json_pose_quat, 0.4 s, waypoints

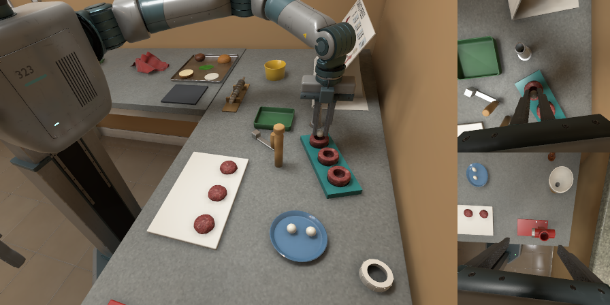R 463 -407 1182, 0 0 -100, 0 -100 0, 128. L 717 290 924, 0 0 -100, 99 12 0, 20. Base. Camera 760 -346 1420, -37 64 -67, 91 40 -12
{"right": {"position": [0.463, -0.407, 1.182], "rotation": [0.001, -1.000, 0.000, 0.001], "gripper": 0.128}, "left": {"position": [0.717, 0.290, 0.924], "rotation": [0.001, -0.663, -0.749, -0.001], "gripper": 0.020}, "base": [0.000, 0.000, 0.000]}

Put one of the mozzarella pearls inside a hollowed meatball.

{"right": {"rotation": [0.000, -1.000, 0.000, 0.001]}, "left": {"position": [0.717, 0.290, 0.915], "rotation": [-0.002, -0.663, -0.749, 0.002], "gripper": 0.031}}
